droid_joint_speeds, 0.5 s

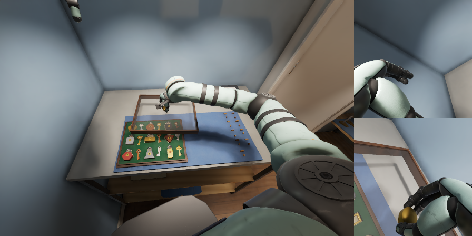R joints 60 51 -55 104 67 -88 85, 549 -163 112, 1 0 -100, 100 7 1, 20, tips 13 22 104, 20 54 105, 4 55 105. L joints 150 42 -102 83 133 -100 101, 479 26 515, 13 15 -98, -98 -10 -15, 81, tips 13 10 103, 18 -89 104, 3 -90 105. Torso joints 289. Base. Head -22 45. Camera 111 -32 564, 60 -27 -76, -38 -93 3

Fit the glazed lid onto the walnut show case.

[0.04, -0.23, -0.17, 0.41, 0.02, -0.56, 0.72, 0.93, 0.000, 0.000, 0.000, 0.000, 0.000, 0.000, 0.000, 0.000, 0.000, 0.00, 0.00, 0.00, 0.00, 0.00, 0.00, 0.00, 0.00, 0.000, 0.000, 0.000, 0.000, 0.000, 0.000, 0.000, 0.000, 0.000, 0.000, 0.000, 0.000, 0.000, 0.00, 0.00]
